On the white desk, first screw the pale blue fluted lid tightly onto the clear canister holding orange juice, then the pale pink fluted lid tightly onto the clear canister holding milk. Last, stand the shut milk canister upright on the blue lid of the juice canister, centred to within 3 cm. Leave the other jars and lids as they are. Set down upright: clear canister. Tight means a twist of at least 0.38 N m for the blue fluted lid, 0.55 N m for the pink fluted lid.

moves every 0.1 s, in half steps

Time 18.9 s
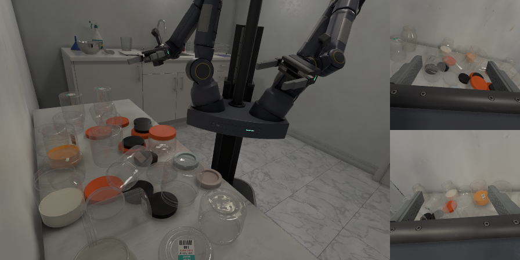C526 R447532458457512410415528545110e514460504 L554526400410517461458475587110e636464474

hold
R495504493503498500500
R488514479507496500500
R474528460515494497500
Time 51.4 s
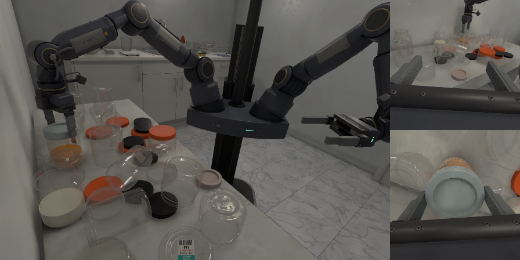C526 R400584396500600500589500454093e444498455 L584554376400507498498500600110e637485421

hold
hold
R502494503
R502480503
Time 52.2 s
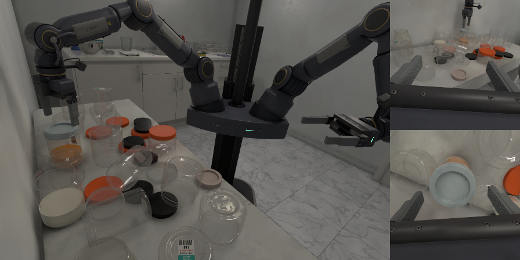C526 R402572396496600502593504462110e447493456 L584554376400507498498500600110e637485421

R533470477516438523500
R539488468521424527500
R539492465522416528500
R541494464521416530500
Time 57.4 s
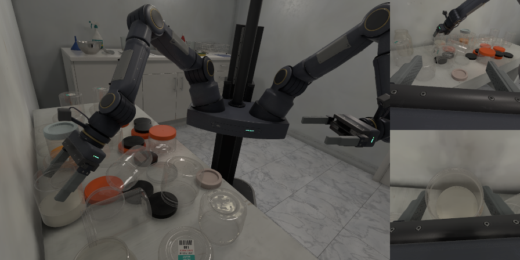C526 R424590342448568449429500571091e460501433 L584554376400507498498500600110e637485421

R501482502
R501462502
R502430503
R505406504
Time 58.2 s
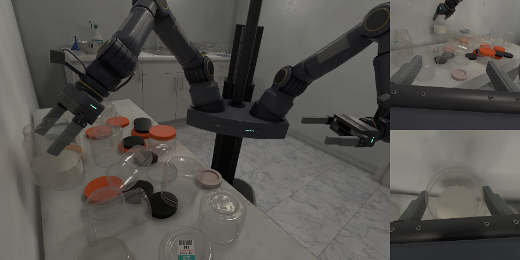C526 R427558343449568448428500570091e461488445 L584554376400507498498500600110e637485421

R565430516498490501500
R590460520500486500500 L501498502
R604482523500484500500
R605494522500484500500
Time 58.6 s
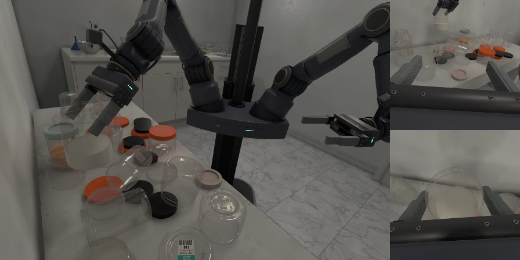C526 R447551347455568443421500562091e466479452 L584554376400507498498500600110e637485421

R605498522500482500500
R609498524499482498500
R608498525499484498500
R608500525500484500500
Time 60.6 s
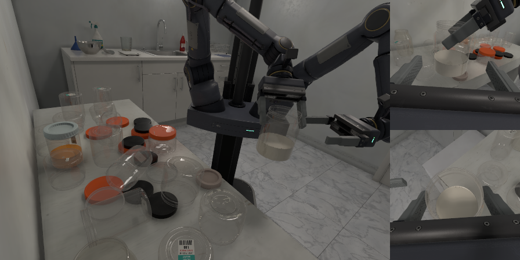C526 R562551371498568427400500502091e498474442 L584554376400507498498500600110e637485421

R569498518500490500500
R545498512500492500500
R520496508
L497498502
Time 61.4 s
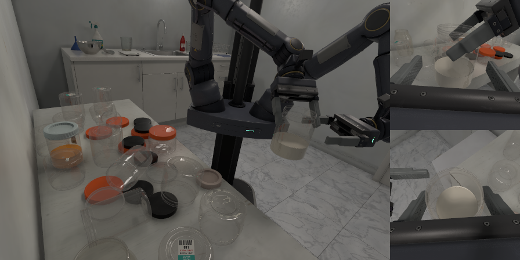C526 R571551373502568427400500497091e504475439 L584554376400507498498500600110e637485421

R497498502
hold
hold
hold
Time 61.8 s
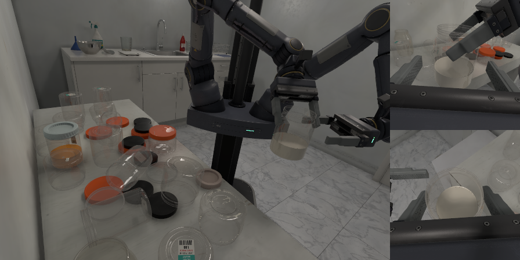C526 R571551373502568427400500497091e504475439 L584554376400507498498500600110e637485421

L487498502
L472500502
R497496502 L455502502
L445502502
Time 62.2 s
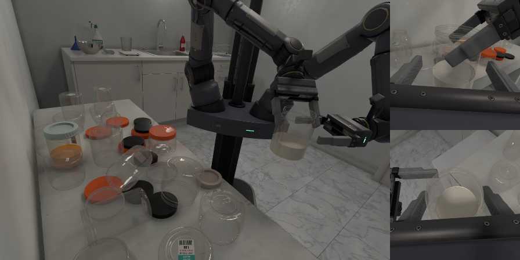C526 R571551373502568427400500497091e504475439 L577554376400507498498500600110e635485420

L445502502e475498488
L457502501
L467500501
L475500503
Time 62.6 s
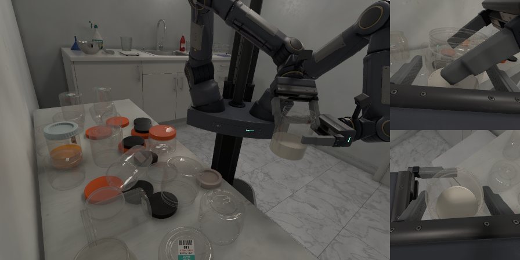C526 R571551373502568427400500497091e504475439 L569555375400507498498500600110e631484419

L487500502
hold
hold
L500498503500500500460
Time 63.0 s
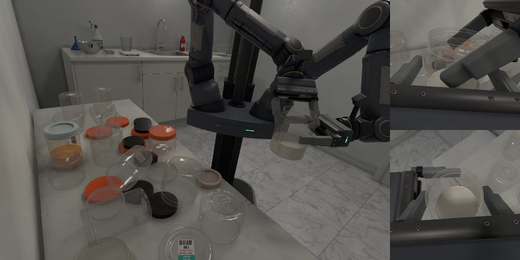C526 R571551373502568427400500497091e504475439 L568555375400507498498500600110e630485418

L500498503500500500460
L498498501500500500460
L498498501500500500460
L498498501499500498460
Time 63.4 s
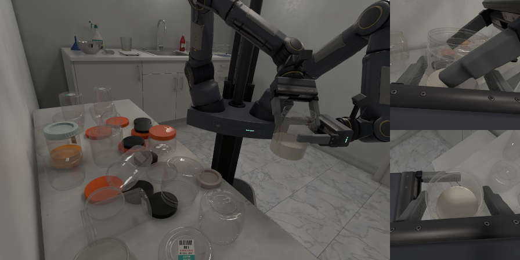C526 R571551372502568427400500498091e504475439 L568555375400507498498499600092e630485418

R499498506 L498498501499500498490
L498498501500500500490
L498498501500500500490
hold
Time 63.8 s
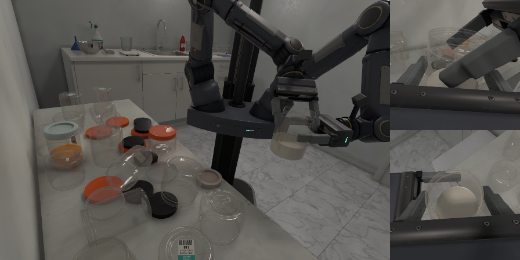C526 R571551372502568427400500498091e504475439 L568555375400507498498500600092e630485418

hold
hold
hold
R498498504500500500518
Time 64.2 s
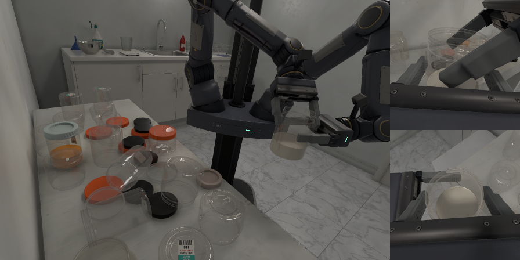C526 R571551372502568427400500498092e504475439 L568555375400507498498500600092e630485418

hold
hold
hold
hold
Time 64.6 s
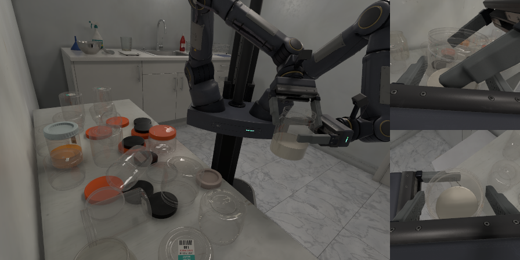C526 R571551373502568427400500498109e504475439 L568555375400507498498500600092e630485418

hold
R500500503
hold
R499494508
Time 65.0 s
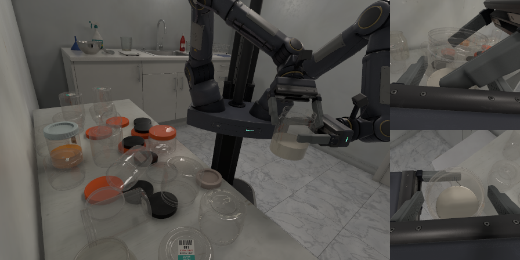C526 R571551373502568427400500498110e504475439 L568555375400507498498500600091e630484418

R497482519
R496466537
R497452556501498502500e478480535
R488454557502488506500
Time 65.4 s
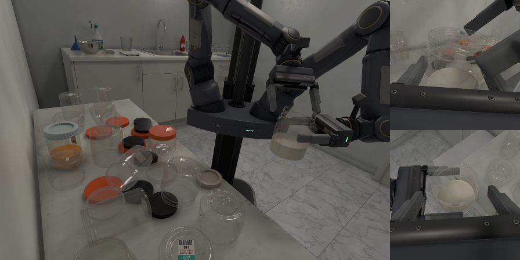C526 R570543382503568427400499496110e501472445 L568555375400507498498500600091e630485418

R477476543506470513500
R463502524509452520500
R451526507512436528500
R447538501515430531500
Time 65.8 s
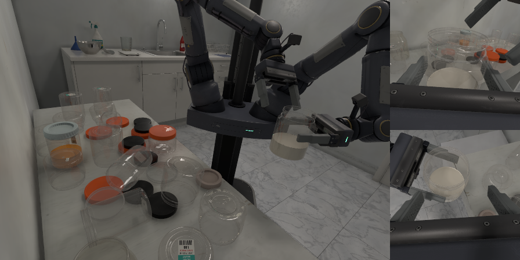C526 R562545385517575437411484458110e488470452 L568555375400507498498500600091e630485418

R444540500515428531500e424526497
R445538502513428532500e423538483
R443540503513426532500
R443540503513426532500
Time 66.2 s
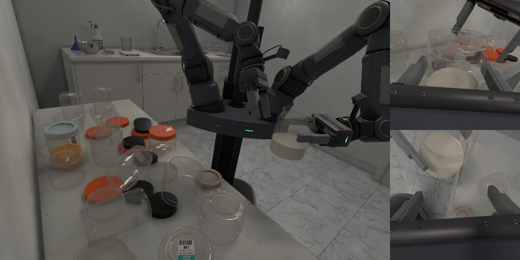C526 R550554385527586457451474417110e473477450 L567555375400507498498500600091e630485419

R439540504513424532500
R436540503513424532500
R436540503514426534500
R435540501514424534500
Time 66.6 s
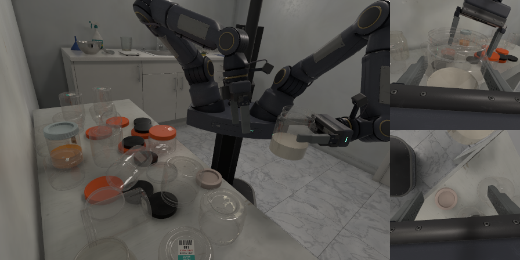C526 R536563386522596481509479403110e462489443 L567555375400507498498500600091e630485419

R435540501514424534500
R435546501513426532500
R444556500511436529500
R453572499509448523495
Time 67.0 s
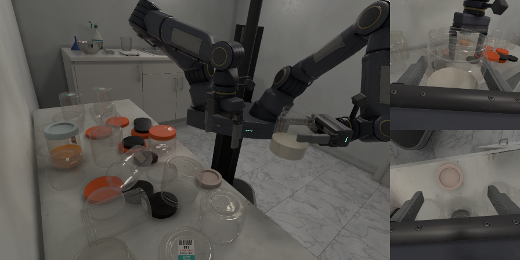C526 R524573385507600497555493417110e460498435 L567555375400507498498500600091e630485419

R471586501506468515500
R485584503503486508500
R495562503
R498536501
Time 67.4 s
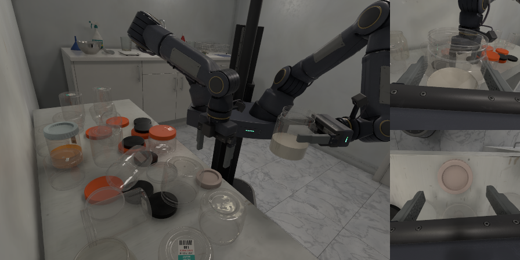C526 R520590385500600501567500426105e461506430 L567555375400507498498500600091e630485419

R500516500
hold
hold
R500498503500498500500
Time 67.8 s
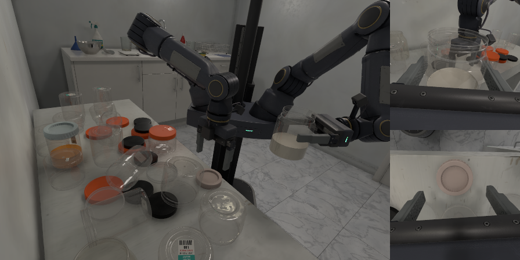C526 R520592385500600500567500426105e461507429 L567555375400507498498500600091e630485419

hold
R500504503
R502518503
R501536504
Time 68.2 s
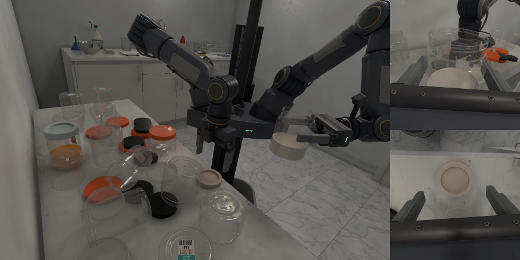C526 R520594385500600500568500426105e461508428 L567555375400507498498500600091e630485419

R500554503
R500564503e498542480
R500560503
R500550503
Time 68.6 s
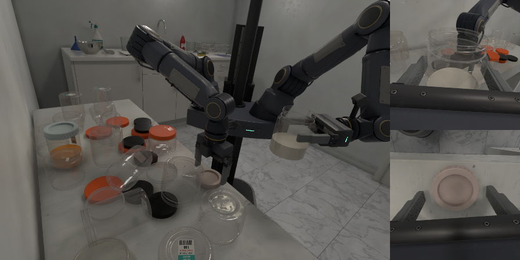C526 R520607386500600501568500426105e461515425 L567555375400507498498500600091e630484418

R500536503
R501522502
hold
R500502503
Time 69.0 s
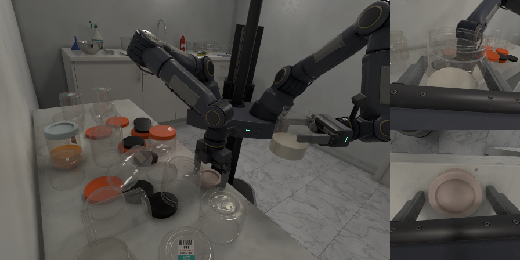C526 R520612386500600500568500426105e461518423 L567555375400507498498500600091e630484418

R500498503500500500460
R500498503500500500460
R500498500500500500460
hold
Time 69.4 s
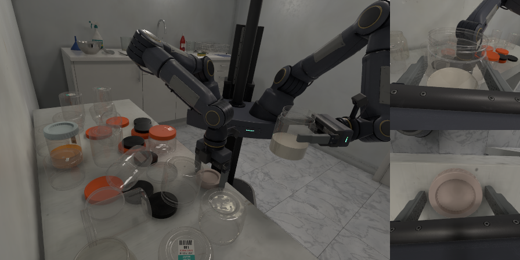C526 R520612386500600501568500426092e461518423 L567555375400507498498500600091e630484418

R501498502500500500460
R500498503498500501490
R500498503498500501490
R500500503500500500490
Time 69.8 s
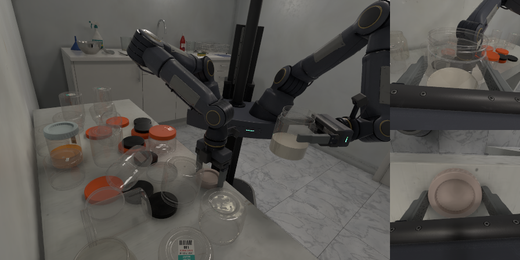C526 R520612386499600500568500426087e461518423 L567555375400507498498500600091e630484418

hold
hold
hold
hold
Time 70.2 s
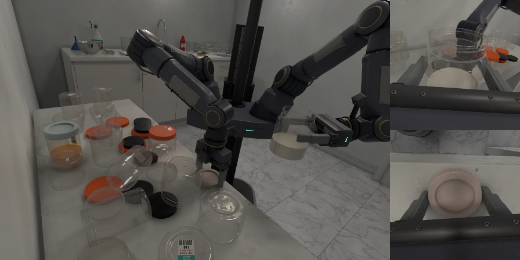C526 R520612386500600500568500426087e461518423 L567555375400507498498500600091e630484418

R500482500
R500460500
R501428502
R500400503
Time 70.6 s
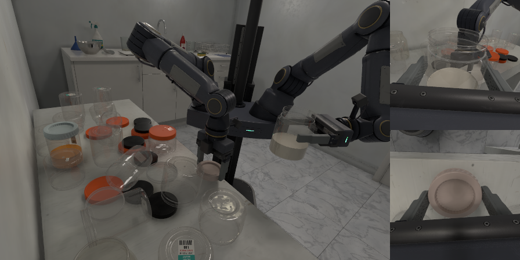C526 R520600386500600500568500426087e461513425 L567555375400507498498500600091e630484418

R500384503
R501376502
R507374500500496500500e505452528
R513378498500490500500
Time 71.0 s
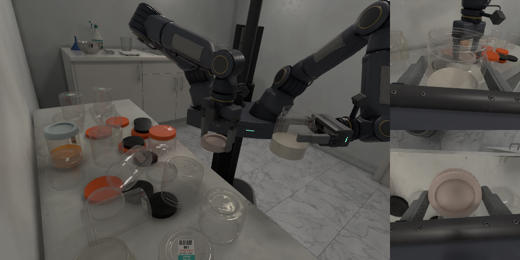C526 R521574385500600500569500428087e461501433 L567555375400507498498500600091e630484418

R528380495500480500500
R541384493500470500500
R553386492500462500500
R559392490500458500500
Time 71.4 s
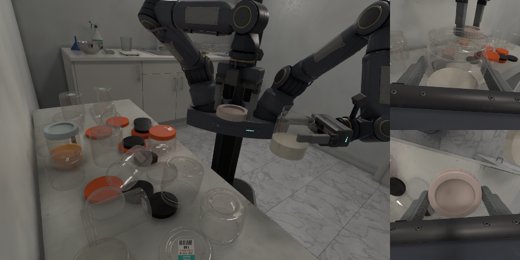C526 R531549384500600500584500446087e468493433 L567555375400507498498500600091e630484418

R570404488500456500500
R583416486500452500500
R601452483500452500500
R614486479498454501500
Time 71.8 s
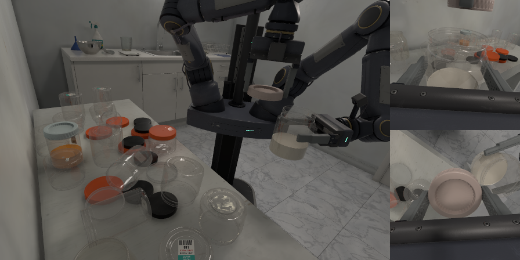C526 R550534380500600501598500479087e485493425 L567555375400507498498500600091e630484418

R616506478498458501500
R604512481500462500500
R574516487499474498500
R540520494497486500500
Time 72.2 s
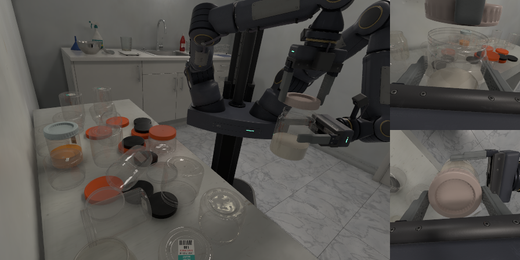C526 R570537376500600501600500503087e506498418 L568555375400507498498500600091e630484418

R512512499
hold
hold
R495506503500500493500
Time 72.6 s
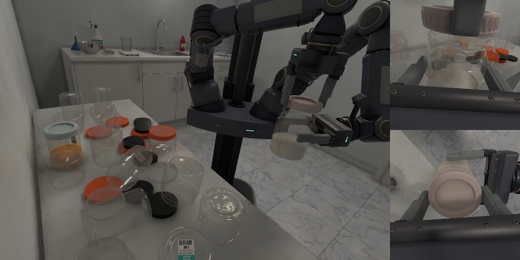C526 R571539376500600500600500504087e508498418 L568555375400507498498500600091e630484418

R492510503501500487500
R492510503501500487500
R498508504500500490500
R504506502
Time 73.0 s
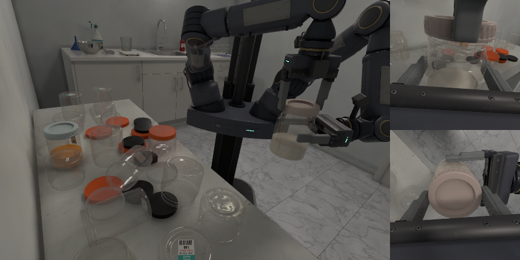C526 R570541376508600500600492504087e501500417 L568555375400507498498500600091e630484418

R508502501
R507502503499500506500
R503502505500500510500
R501504504500500510500
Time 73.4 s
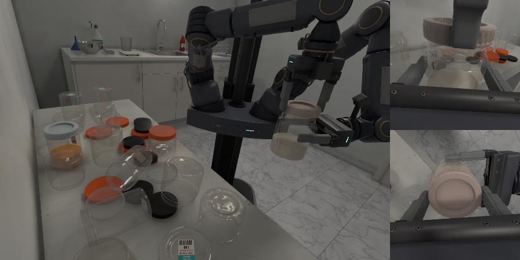C526 R571542376503600500600497504087e504500417 L568555375400507498498500600091e631485418

R500504503500498507500
R500504503501498504500
R498502504500492503500
R498500504500456500500
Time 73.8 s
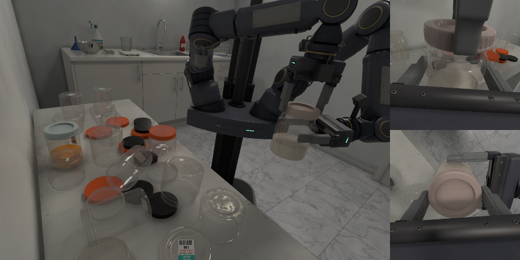C526 R571543376499600500599501510087e506500417 L568555375400507498498500600091e631485418

R497498502500422500500
R498500501500438500500
R500500503500478500500
R500498503
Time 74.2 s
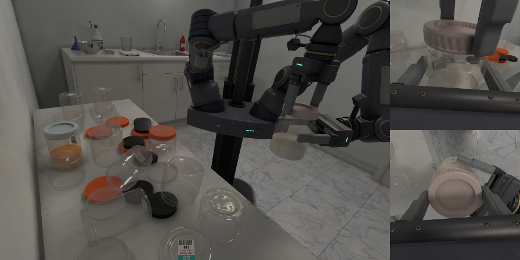C526 R571543376499600500590501543087e506501416 L568555375400507498498500600091e630484418

hold
hold
R500504503
R500508503
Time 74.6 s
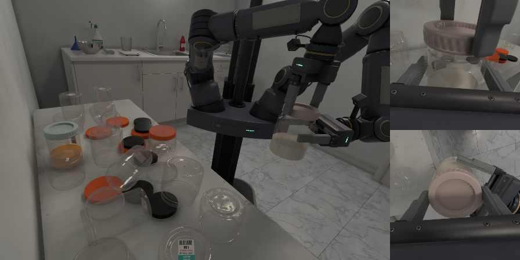C526 R571543376499600500590501543087e506502416 L568555375400507498498500600091e631485418

R498508504
R498504504500504497500
R500502503500526497500 L497496502498496501500
R501502502499556498500 L496496501498494501500
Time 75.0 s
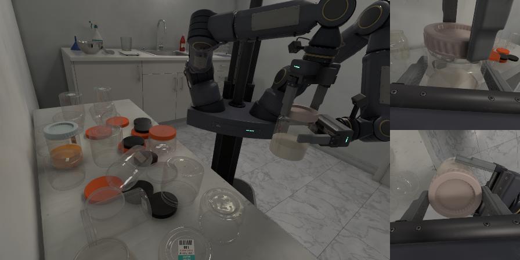C526 R571544376499600500595501531086e506502416 L568555375400508496496500600091e630484419

R500502503499584498500 L497494502500492503500
R500502503500600497500 L497494502500490500500
R500500503500612497500 L497494500500488500500
R500502503499614498500 L497496500498490501500
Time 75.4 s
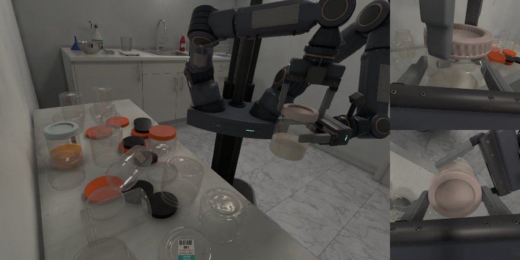C526 R571544376500600500591500458086e506499418 L568555375401508489489500599091e631483420

R500502503500614500500 L498496501500490503500
R500502503500612500500 L498496501500488503500
R500500503499612498500 L498496501498488501500
R498502504499610498500 L498496501500490500500
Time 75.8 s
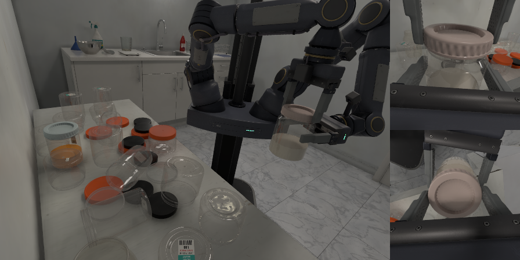C526 R571545376499600500540500408086e507496420 L568555375402507482482500598091e632482422

R498500504500610497500 L498496501500490500500
R498500504502610499500 L499496498500488500500
R499500506500612500500 L500496500500488503500
R499502506500610500500 L500496500500490503500
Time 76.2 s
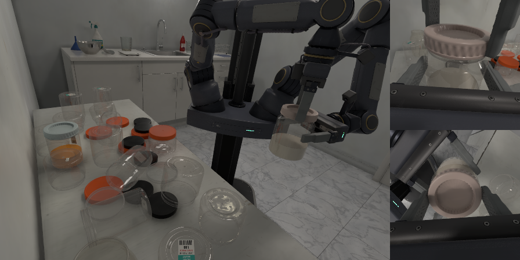C526 R571545375500600500459499409086e508493422 L567555375403507475475500597091e632481423

R499500506502610499500 L499496498500490500500
R499500506502612499500 L499496498500488500500
R499500506502612499500 L499496498500488500500
R500502507502608499500 L499496498500488500500
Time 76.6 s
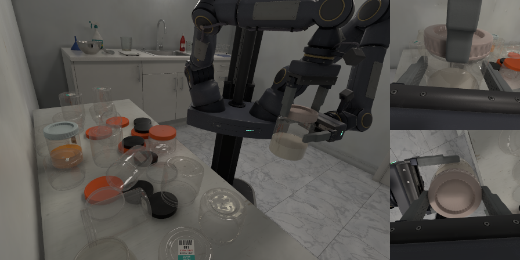C526 R571545375500600499403500478086e509489424 L568555375406508467467500594091e632480425

R500500507502608499500 L499496498500488500500
R500500507502610499500 L499496498500488500500
R502502506502610499500 L499496498500488500500
R502502506502608499500 L497496500500490500500
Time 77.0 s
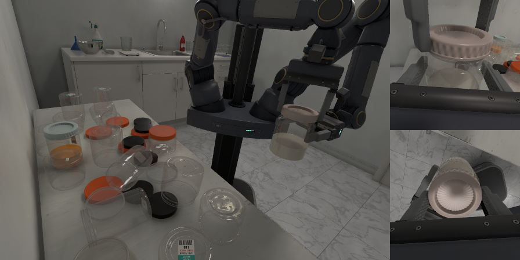C526 R571545375500600499417500556086e511486427 L568555374409508459459500591091e632479426

R502500506502610499500 L497496500500490500500
R500500507502612499500 L497496500500490500500
R500500507502612499500e510494508 L497496500498488501500
R502500506502610499500e507500503 L497498500498488501500
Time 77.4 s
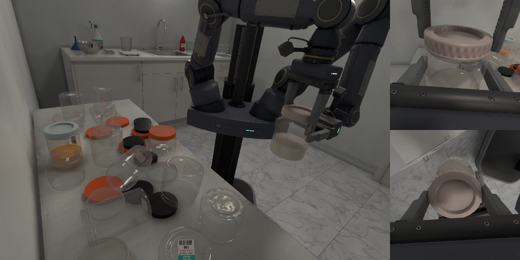C526 R571545375500600499484501599086e513484430 L568555374413507452452500588091e632478427

R502500506502598499500 L497496500500490500500
R502500506502588499500 L496496501500490500500
R501500504502570499500 L496496501498490501500
R501500504502556499500 L496496501498492501500
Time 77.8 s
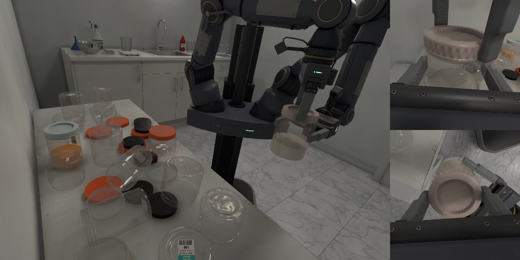C526 R571545376499600500541500591086e515483431 L568555374415507447447499585091e632478428

R500500503500548497500
R500500503499544498500 L498496501
R500500503499528498500
hold
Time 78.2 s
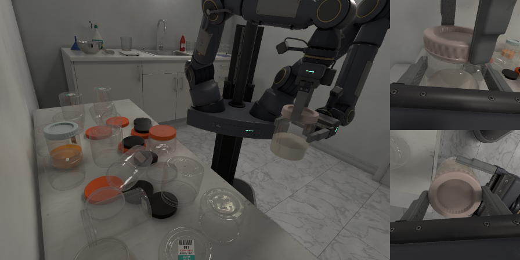C526 R571545376500600500559500581086e516482432 L568555374415507448448500585091e632478428

hold
R500498503502508499500 L498496501500492500519
hold
hold
